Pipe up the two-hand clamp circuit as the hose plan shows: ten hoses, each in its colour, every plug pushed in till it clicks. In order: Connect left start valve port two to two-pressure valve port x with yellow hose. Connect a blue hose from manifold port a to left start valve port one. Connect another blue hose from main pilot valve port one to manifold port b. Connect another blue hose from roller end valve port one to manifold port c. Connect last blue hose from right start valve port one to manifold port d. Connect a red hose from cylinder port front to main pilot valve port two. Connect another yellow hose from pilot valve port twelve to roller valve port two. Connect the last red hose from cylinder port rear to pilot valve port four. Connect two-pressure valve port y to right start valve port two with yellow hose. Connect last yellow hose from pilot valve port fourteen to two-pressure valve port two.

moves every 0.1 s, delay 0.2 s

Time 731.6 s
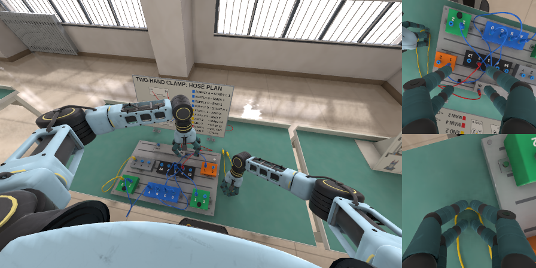C554 R539688295483591462409500542003t519491631i519510631m481510631r481491631e591597267 L486629322502598483400500492052t518534631i519466631m481466631r481534631e414569304

R537500472
R544500471
R548500473
R550500478
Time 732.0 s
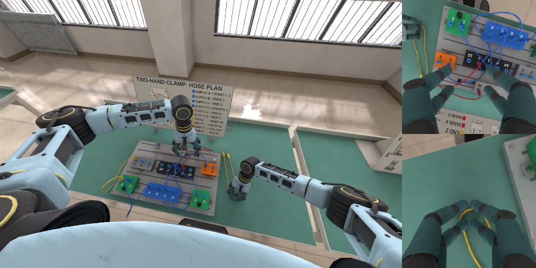C554 R550688287482591462409500542003t519491631i519510631m481510631r481491631e601595260 L486629322502598483400500492052t518534631i519466631m481466631r481534631e414569304

R552500481
R553500484e523484482
R551500484e520484484
R543500487
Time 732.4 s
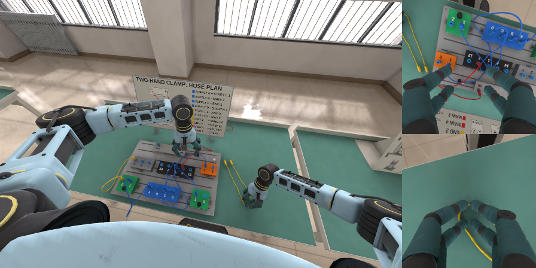C554 R569688281482591462409500542003t519491631i519510631m481510631r481491631e611590252 L486629322502598483400500492052t518534631i519466631m481466631r481534631e414569305

R533500490
R520500494
Rr500498501
hold
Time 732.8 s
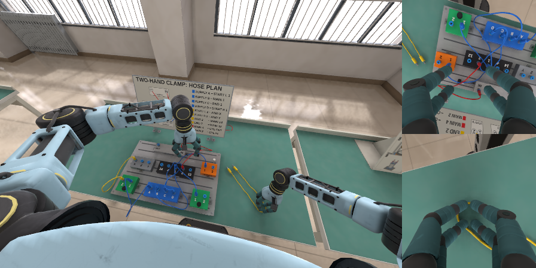C554 R581688277482591462409500542003t519491631i519510631m481510631r481491631e616586248 L486629323502598483400500492052t518534631i519466631m481466631r481534631e414569305

Rm500499501
hold
R500499498 L501499499500499500500t500494500i500506500m500506500r500494500
R500492498 L504496500499495500500t500488500i500512500m500512500r500488500
R500483499500500500500t500494500i500506500m500506500r500494500 L508492502498489500500t500488500i500512500m500512500r500488500
